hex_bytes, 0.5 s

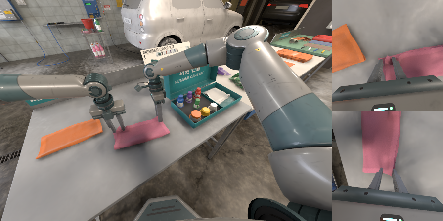R -37 476 418, 8 97 -24, -30 25 92, 34. L -246 474 340, 0 100 0, 95 0 30, 34. Base. Head -7 45. Camera 1349, 0 71 71, 100 0 0

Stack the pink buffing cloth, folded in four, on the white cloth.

80F8246DF7218087DEBB67FF71B7157FC7F67A8BBD800800800800800
